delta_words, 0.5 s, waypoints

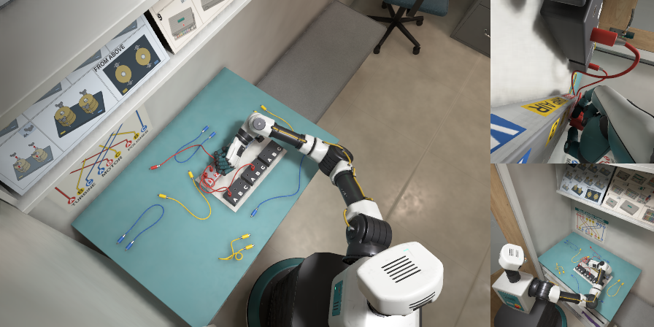R -56 1225 542, -88 47 -9, 12 3 -99, 6, tips 14 32 105, 18 63 108, 7 44 65, -10 42 57, -22 41 52. Base. Camera 1272, 5 91 41, 100 -5 0

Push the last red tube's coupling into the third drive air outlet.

R up 8 near 2 open 1t503499501i500500500m499500508r500499508l501497506 B500500500
